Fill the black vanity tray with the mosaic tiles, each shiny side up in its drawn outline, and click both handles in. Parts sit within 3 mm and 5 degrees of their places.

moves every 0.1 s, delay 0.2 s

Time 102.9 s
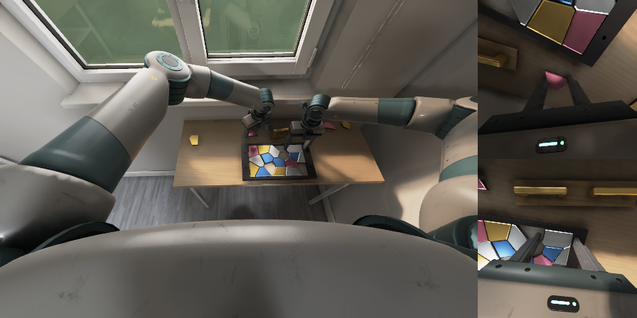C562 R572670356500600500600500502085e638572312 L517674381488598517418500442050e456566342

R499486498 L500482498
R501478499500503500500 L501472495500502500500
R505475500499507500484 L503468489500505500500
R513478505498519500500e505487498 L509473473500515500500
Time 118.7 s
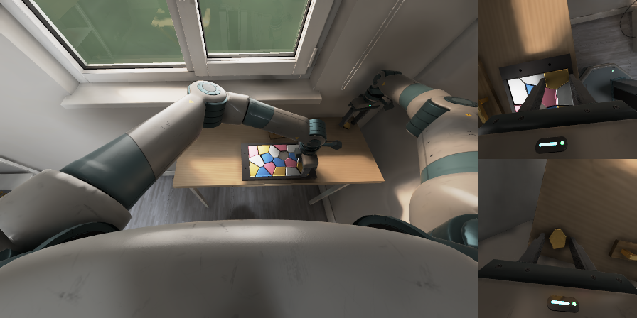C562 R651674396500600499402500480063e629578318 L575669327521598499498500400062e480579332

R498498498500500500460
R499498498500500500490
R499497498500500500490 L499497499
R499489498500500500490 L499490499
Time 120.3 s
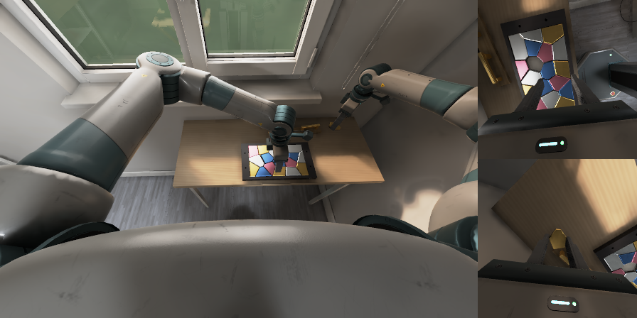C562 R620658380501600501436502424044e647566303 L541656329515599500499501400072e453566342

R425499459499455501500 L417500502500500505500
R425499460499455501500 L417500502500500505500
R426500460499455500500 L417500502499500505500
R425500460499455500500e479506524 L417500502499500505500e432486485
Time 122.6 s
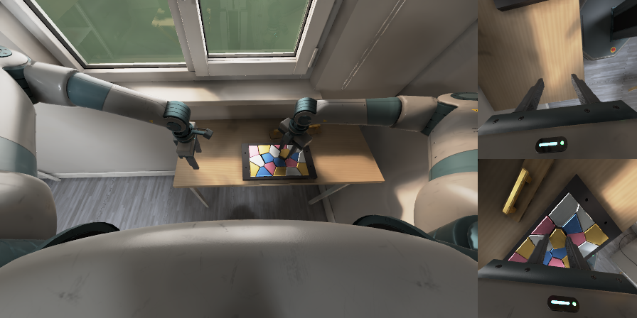C562 R558666347500600500560500420044e633573317 L457656332500600500499500400072e381552325

hold
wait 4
R499502498
R499505498
R500508498
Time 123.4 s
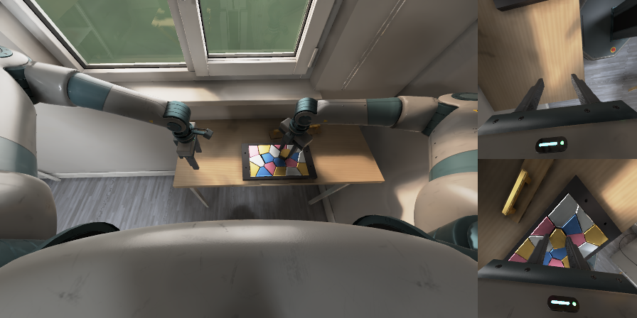C562 R558666347500600500560500420044e633573317 L457656332500600500499500400072e381552325

R500508498
R500507499
hold
hold
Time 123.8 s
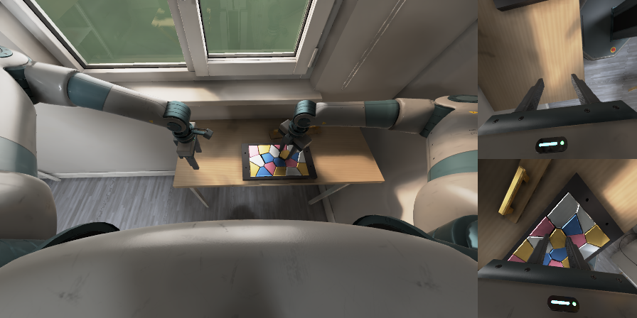C562 R558669346500600500560500420044e633575317 L457656332500600500499500400072e381552324

R499500499500500500510
hold
hold
hold
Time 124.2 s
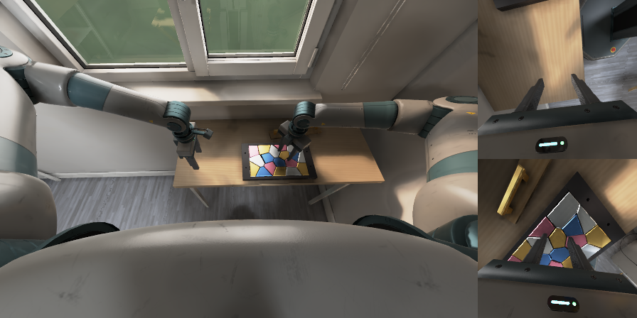C562 R558670346500600500560500420054e633575317 L457656332500600500499500400072e381552325

R500498499
R500492499 L497499497
R500484499 L491499494
R500476500500497500500 L476499487
R500471501500493500540 L460499478
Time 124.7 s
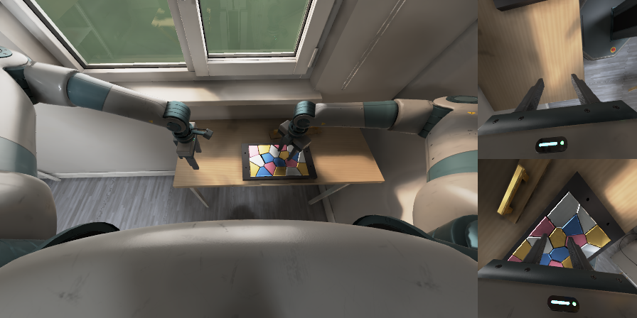C562 R558668346500600500560500420054e633575317 L456656331500600500499500400072e380552324

R500476503500482501540e503482503 L443499469e450496454
R499483506499470501540 L434499464
R500491509498458501524 L434499463e440505432
R500496512497450501500 L441500467
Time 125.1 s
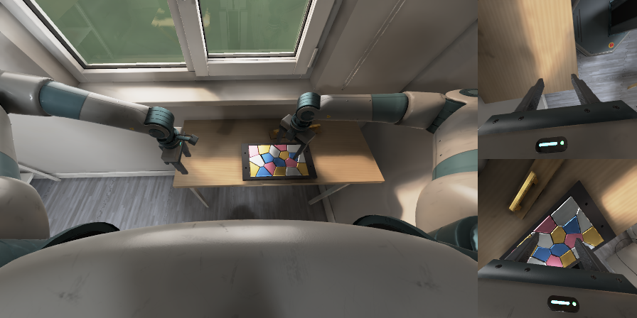C562 R558660347500600500573500432105e634569317 L441656323500600500499500400072e365551311

R501498513497445501500 L457500476
R501499513496443501500e487490513 L474500485
R502500514497443501500e486491513 L488499492
R502500515497443500500e485490514
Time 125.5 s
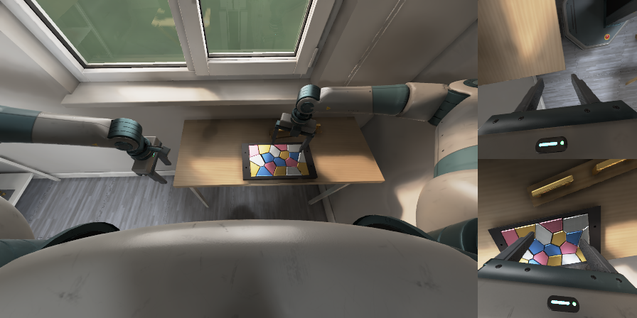C562 R558659351500600497597500476118e633567320 L426656315501600500499500400072e353553294

R502500514497443500500
R502498514497442499500
R503498514497442498500
R503499514498442498500
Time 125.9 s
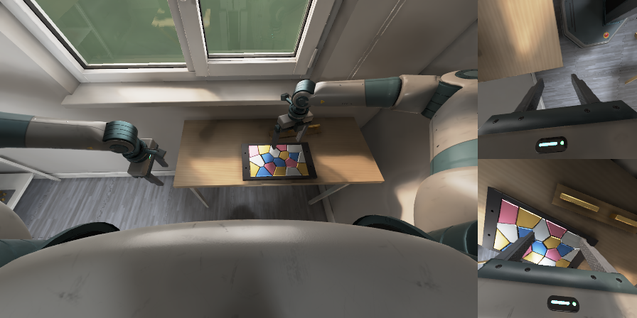C562 R559660357504600493588500548118e627564325 L423657314500600500499500400072e350553290

R503499515498443497500e484491513
R502499516499443497500e485490512
R502498516499443497500e486489511
R502499516500443497500
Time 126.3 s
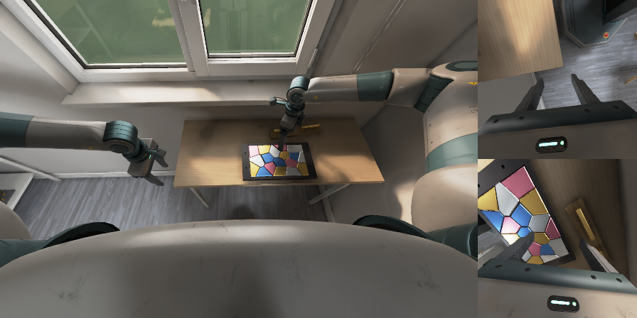C562 R559659362511599495539500592118e622561329 L423656314500600500499500400072e350553290

R502499517500443496500
R502499516501442496500
R501499517501442496500
R500499517502443497500e500490501
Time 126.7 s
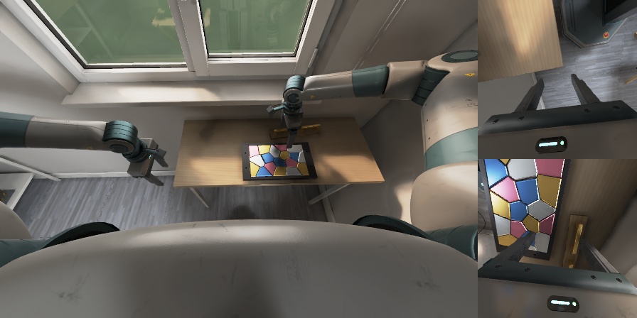C562 R560659368515599504475500597118e620558331 L423656314500600500499500400072e350553290

R500499517502443498500e501490500
R499499517503443498500
R499498517503443498500
R498499516503444498500
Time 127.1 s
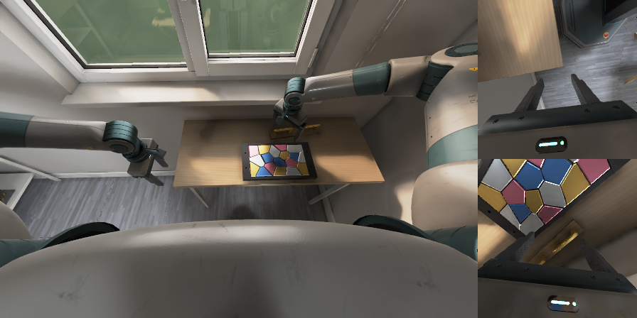C562 R560659374512598515420500561118e621555331 L423656314500600500499500400072e350553290

R499499514503448499500
R499499513503454500500
R499498509502466500500e506495496
R499499505502479500500e502494499
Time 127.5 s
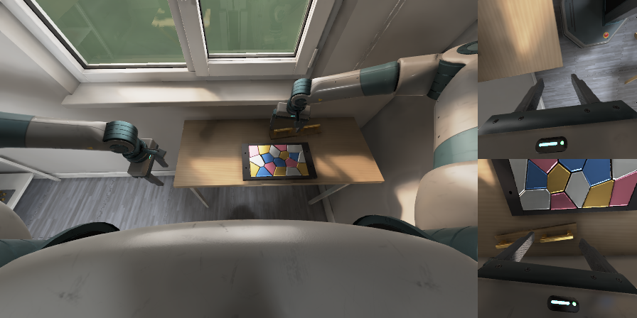C562 R559659379501597522400500504118e624553328 L423657314500600500499500400072e350553290

R499499501501490500500e500498500
R500499500
hold
hold
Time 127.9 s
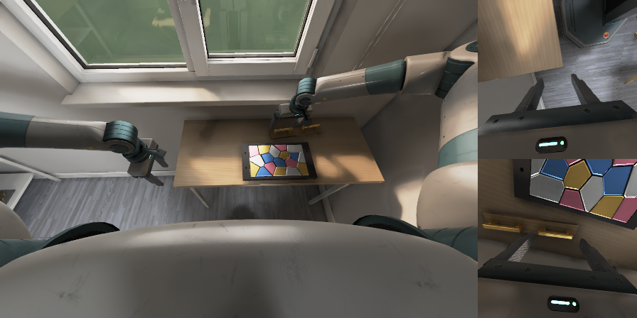C562 R559659380497597524401500486118e625551328 L423657314500600500499500400072e350553290

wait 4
R502499500
R503500501500499500500
R504507502
R504514502
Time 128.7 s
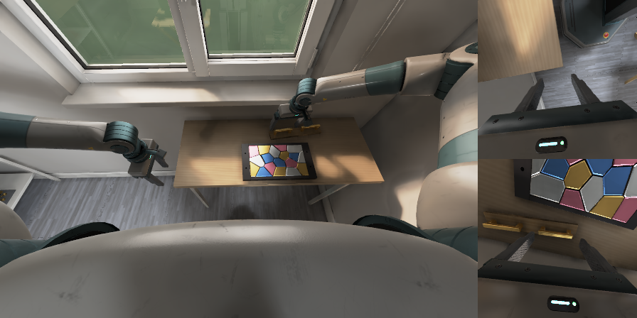C562 R559660381497597523401500485118e625552328 L423657314500600500499500400072e350553291

R503520501500499500500
R502522500
R501517499
R501512498
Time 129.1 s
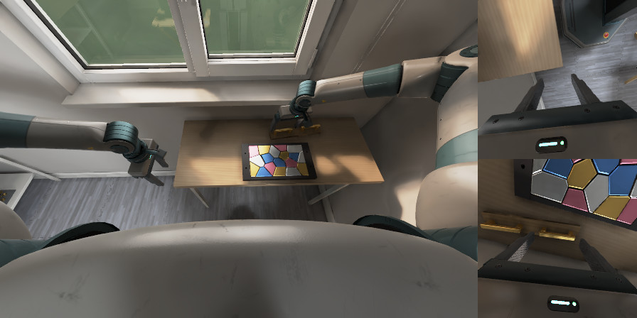C562 R560664382496597523401500484118e624555328 L423657314500600500499500400072e350553291

hold
R501502499500500500460
R500500499500500500460
R500500499500500500460
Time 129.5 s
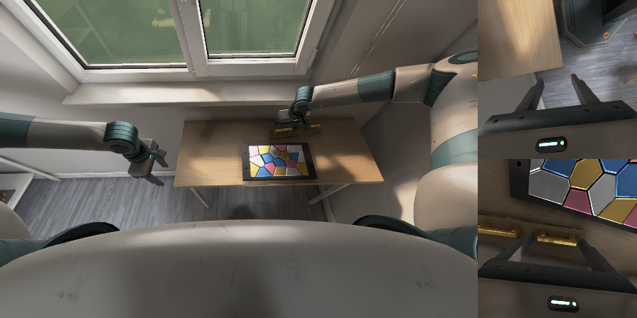C562 R560668381496597523401500484118e624557328 L423657314500600500499500400072e350553290

R500499499500500500490
R500498499500500500490
R500492499500500500490
R500484499
R500475499
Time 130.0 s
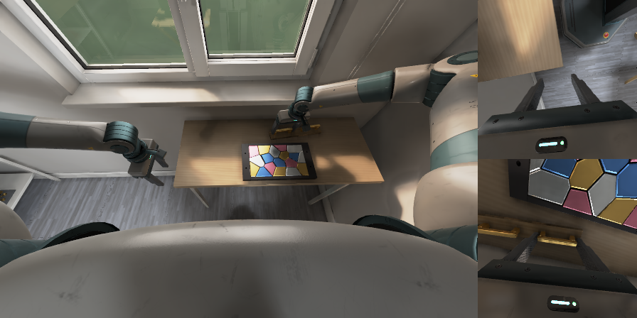C562 R560668381496597523401500484099e624557328 L423657314500600500499500400072e350553291

R499471497500502500500e503483499
R493475492500508500500e497486503
R484483485500517500500e492495506
R471492475500529500500e483515511
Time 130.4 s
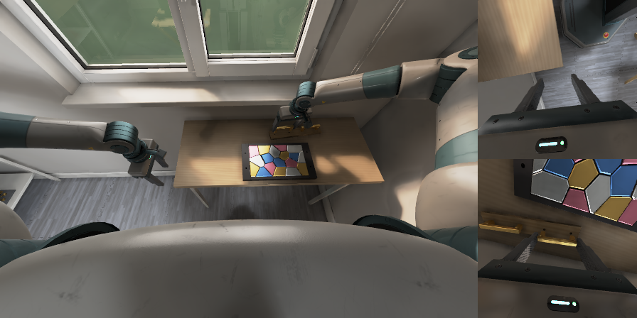C562 R560661381497597523401500485099e625552328 L423657314500600500499500400072e350553291

R461496466500540500500e471525517
R454499458500547500500e461526522
R450498455501551500500
R448499453501553500500
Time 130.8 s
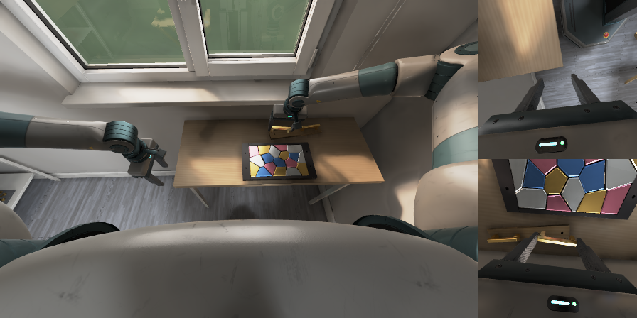C562 R552658375503597523401500512099e621555330 L423656314500600500499500400072e350553291

R446499451500555500500 L500500499
R445500449500556500500
R445499449500556500500e435522518
R449501452500552500500e441520513
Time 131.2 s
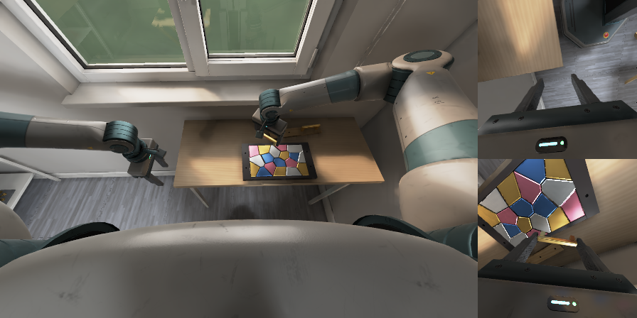C562 R533658358517597516430500572099e599566340 L423657314500600500499500400072e350553290

R454502457500547500500e448517509
R466504467500535500500e463520503
R478505478500523500500e476515501
R490505489500512501500
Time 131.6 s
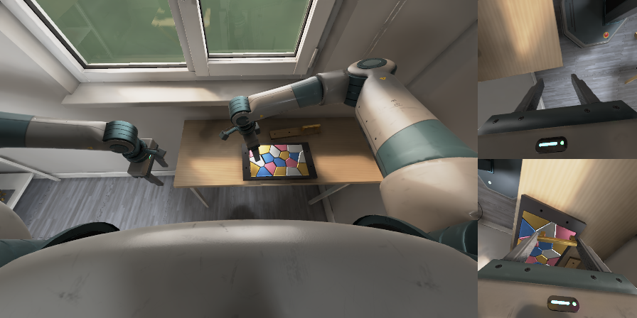C562 R516658342524597504482500598099e581572343 L424657314500600500499500400072e351553290

R496505495500505501500
R499504498
hold
hold
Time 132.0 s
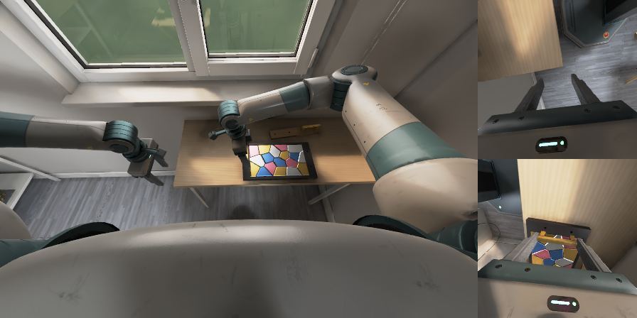C562 R512660339524597500497501600099e578575343 L424656314500600500499500400072e351553291

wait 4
R502499499
hold
hold
hold
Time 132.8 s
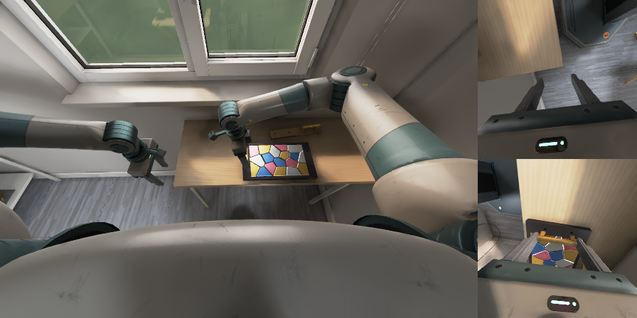C562 R512660339524597500496500600099e578575343 L424656314500600500499500400072e351553290

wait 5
L502499499
hold
hold
hold
R501501500
R500503500
R500505500
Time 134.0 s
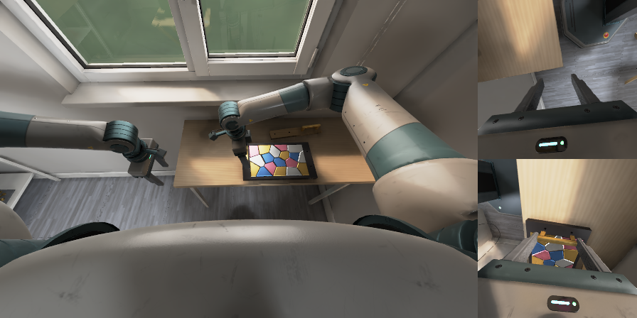C562 R512660339524597500496500600099e579575343 L424656314500600500499500400072e351553291

R500506500
R501506500
R501506499
R501505499
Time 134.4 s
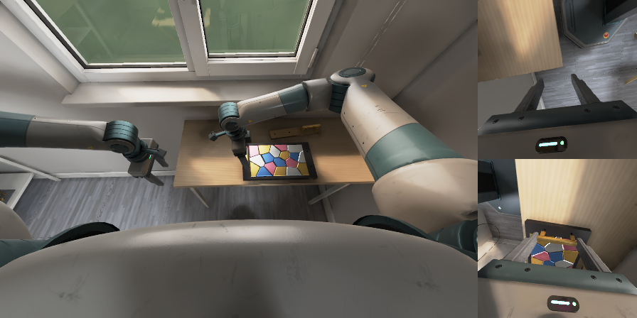C562 R512662339524597500496501600099e578576343 L424656314500600500499500400072e351553291

R501505499
R501505499
R502504499
R502503499
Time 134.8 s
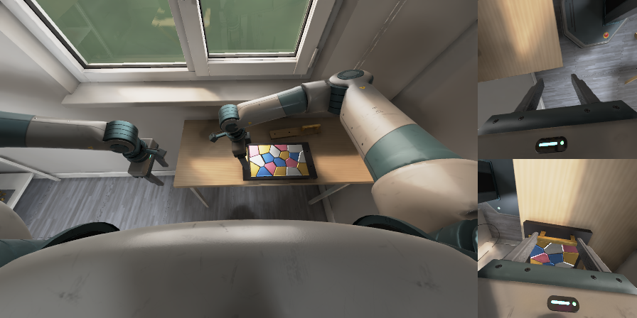C562 R512664339524597500496500600099e578577343 L424656314500600500499500400072e351553291

hold
hold
hold
R502502499
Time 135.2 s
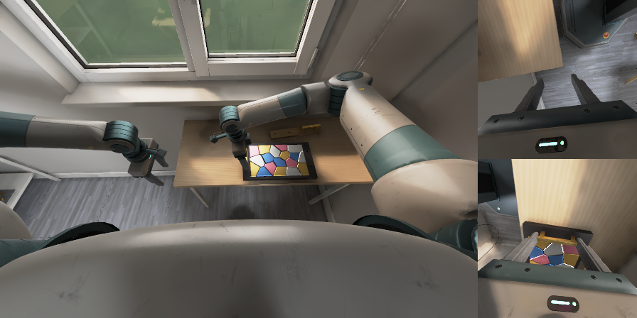C562 R512665339523597500497500600099e578578342 L424656314500600500499500400072e351553291

R502506499
R502509499
R502511499
R502511499 L501499500
R502510499
R502507499
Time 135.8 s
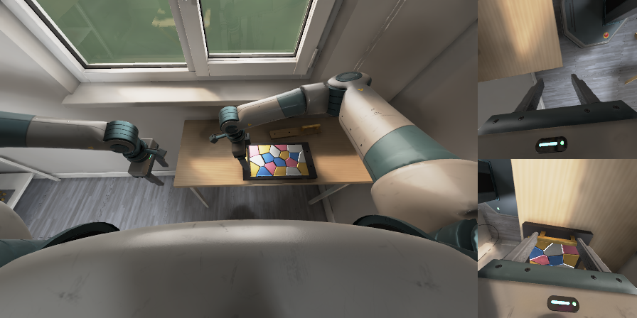C562 R512666340524597501496500600099e578578343 L424656314500600500499500400072e351553292

R502503499
R503500499
R503497499
hold
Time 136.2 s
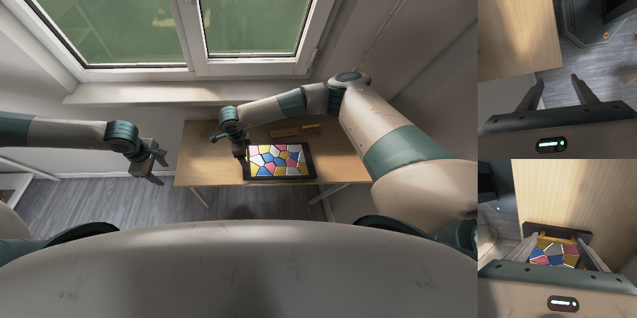C562 R512666340524597501496500600099e578578343 L424656314500600500499500400072e351553292

hold
hold
R502497499
hold
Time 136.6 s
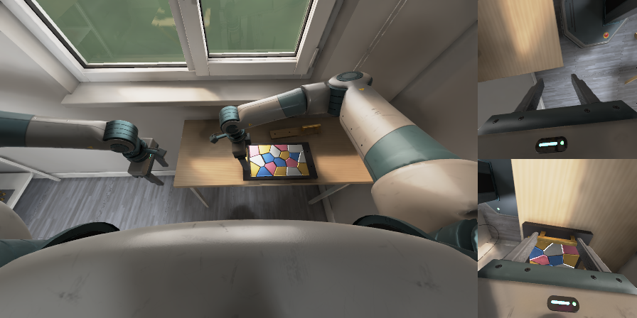C562 R512665339523597501496500600099e578578342 L424656314500600500499500400072e351553291

hold
R501498500
R501500500500501500517
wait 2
R501500499
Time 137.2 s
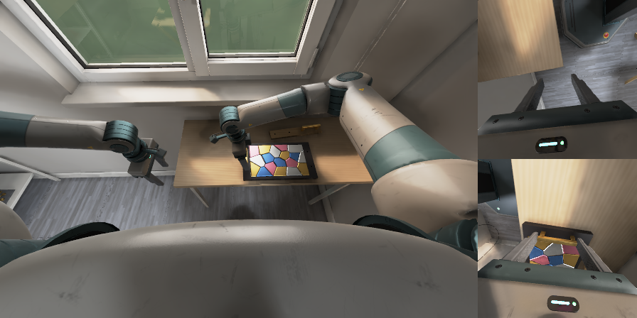C562 R512666339523597500497500600116e578578342 L424656314500600500499500400072e351553291

R501499499
R501494498
R501488499
R501481499
R501478500500499500500
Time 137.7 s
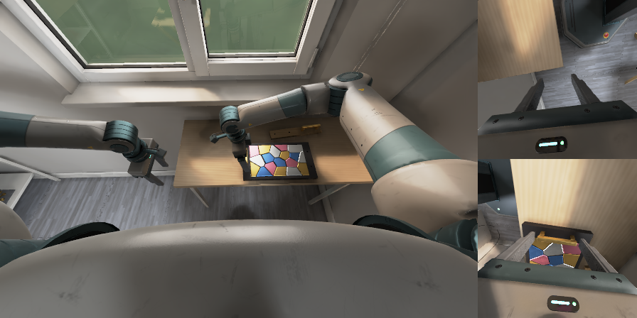C562 R512665339524597500497500600116e578577342 L424656314500600500499500400072e351553291

R504481501500498500500
R510487504500494499500
R526493512500486499500
R542497522500477500503
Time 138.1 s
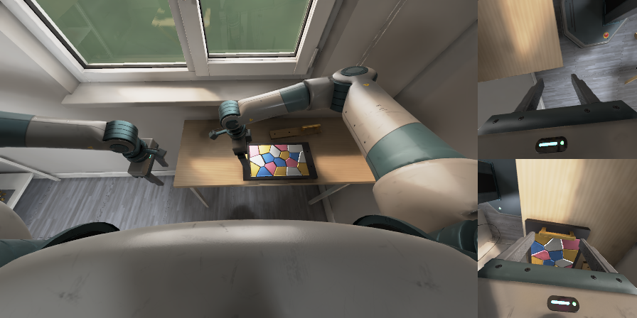C562 R513659339523597501496500600116e580573343 L424656314500600500499500400072e351553291

R559498532500469500500
R570499538501462500500
R575499540501459500500
R577499541500457500500e572474473
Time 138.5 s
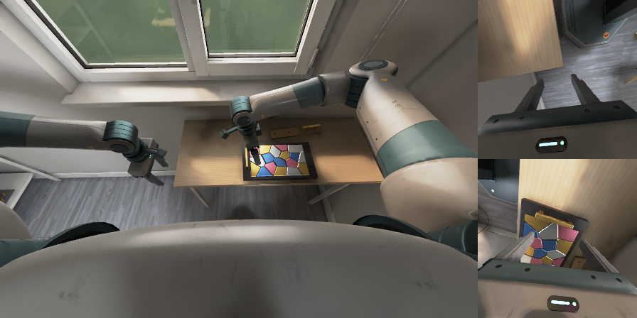C562 R524658346523597506475500597119e590569342 L424656314500600500499500400072e351553291

R576499541500457500500e571473468
R576498542500457500500e567475464
R576499541501457500500e562479461
R576499540501457500500e556480460
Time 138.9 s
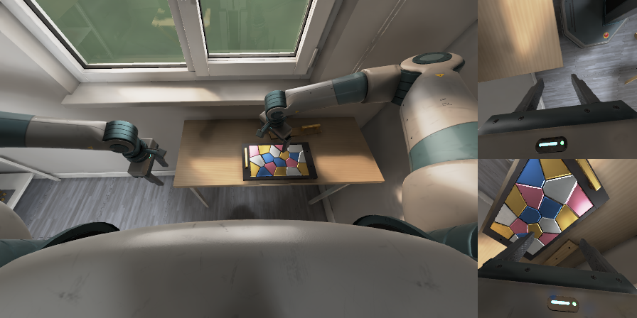C562 R551658361516597517428500570119e619559331 L424656314500600500499500400072e350553291

R574499539501458500500
R571498538501459499500e539482466
R566499535501462499500e529485473
R560499532501465500500
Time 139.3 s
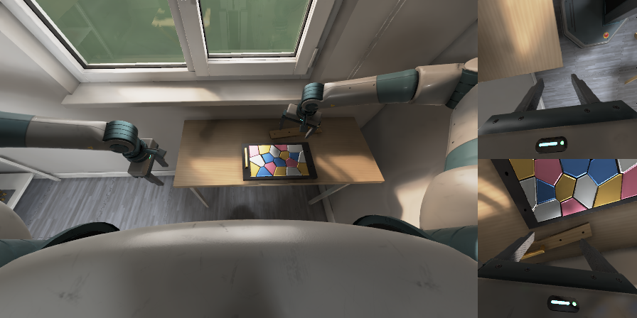C562 R572658373507597522406499533119e633554321 L424656314500600500499500400072e350553291

R546499524501473500500
R530499516501482500500
R515500507
hold
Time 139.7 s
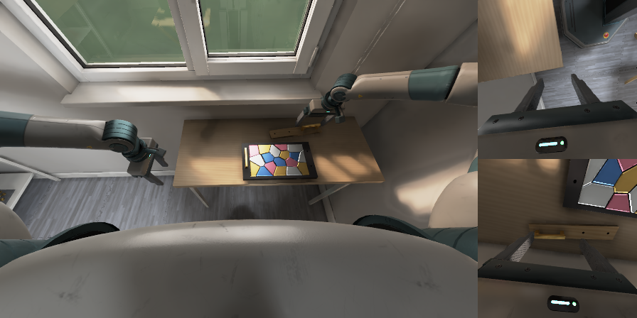C562 R594657385497597524400499491119e643549311 L423655314500600500499500400072e350552290

R502500500
hold
hold
hold
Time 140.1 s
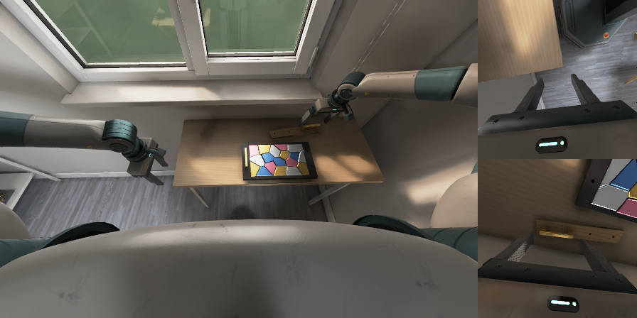C562 R597658387496597524401499486119e643549311 L424655314500600500499500400072e350552290

hold
hold
R498499499
hold
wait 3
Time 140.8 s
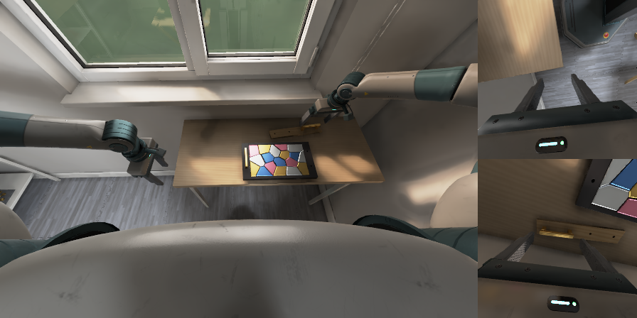C562 R596658387496597524401499486119e643549311 L424655314500600500499500400072e350552290

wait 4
L499500499
hold
hold
hold
R500499500500499500500
R501500501 L500499499
R501507502500498500500
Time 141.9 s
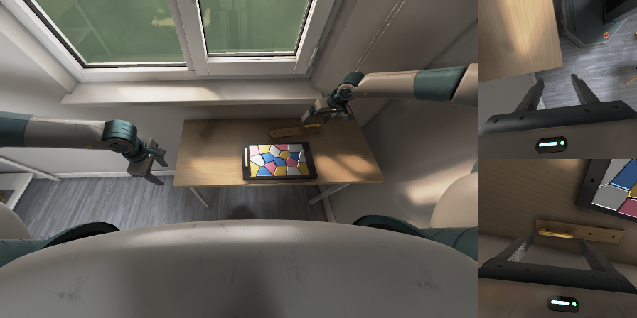C562 R596658387496597524401499486119e643549311 L423656314500600500499500400072e350552290

R501514502
R501521501
R501523500
R501519499
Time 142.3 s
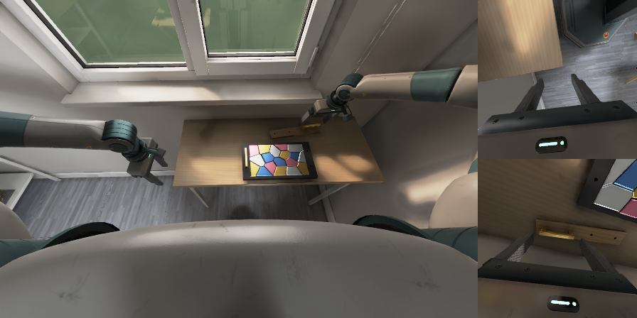C562 R597662388495597524401499484119e642552312 L423656314500600500499500400072e350552290

R500513498
hold
R500502499500500500460
R500500499500500500460
